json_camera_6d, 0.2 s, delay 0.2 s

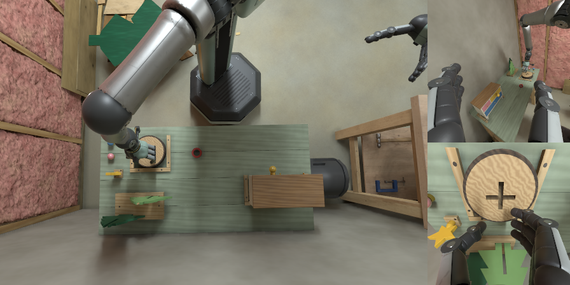R -305 65 1094, 3 34 94, 99 -11 1, 44, tips 0 -32 145, 23 30 146, 0 30 147, -23 29 147. L 479 -234 661, -80 61 1, -56 -73 39, 126, tips 0 76 145, 23 -74 147, 0 -74 147, -23 -74 147. Base. Camera 1190, 0 -10 -99
{"right": {"position": [-0.305, 0.065, 1.094], "rotation": [-0.104, -0.933, 0.344, 0.994, -0.108, 0.008], "gripper": 0.044, "thumb": [0.000, -0.032, 0.145], "index": [0.023, 0.030, 0.146], "middle": [0.000, 0.030, 0.147], "ring": [-0.023, 0.029, 0.147]}, "left": {"position": [0.479, -0.234, 0.661], "rotation": [-0.242, -0.310, -0.919, -0.556, -0.733, 0.393], "gripper": 0.126, "thumb": [0.000, 0.076, 0.145], "index": [0.023, -0.074, 0.147], "middle": [0.000, -0.074, 0.147], "ring": [-0.023, -0.074, 0.147]}, "base": [0.000, 0.000, 0.000]}

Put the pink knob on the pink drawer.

{"right": {"position": [-0.415, 0.061, 1.089], "rotation": [-0.094, -0.972, 0.215, 0.995, -0.095, 0.004], "gripper": 0.044, "thumb": [0.000, -0.032, 0.145], "index": [0.023, 0.029, 0.146], "middle": [0.000, 0.029, 0.147], "ring": [-0.023, 0.029, 0.147]}, "left": {"position": [0.479, -0.234, 0.661], "rotation": [-0.242, -0.311, -0.919, -0.556, -0.732, 0.394], "gripper": 0.126, "thumb": [0.000, 0.076, 0.145], "index": [0.023, -0.074, 0.147], "middle": [0.000, -0.074, 0.147], "ring": [-0.023, -0.074, 0.147]}, "base": [0.000, 0.000, 0.000]}
